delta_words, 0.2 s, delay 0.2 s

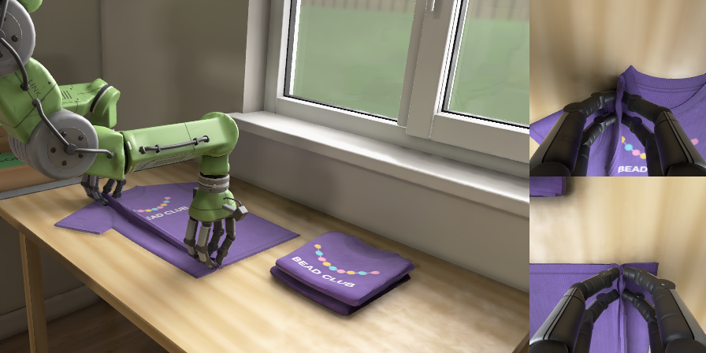R -76 495 929, 0 100 0, -68 0 -73, 1, tips 18 -3 147, 18 14 147, -18 12 147, -18 -5 147. L -373 496 1210, 0 100 0, 68 0 73, 1, tips 18 8 147, 18 -9 147, -18 -8 147, -18 9 147. Base. Camera 513, 2 32 95, 100 -7 0

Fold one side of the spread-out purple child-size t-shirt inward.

R right 1 up 6 away 2 tipaway 0 close 1t500532477i500456469m500455468r500541467 L right 1 up 6 away 2 tipaway 0 close 1t500469480i500542469m500543468r500459469 B500500500
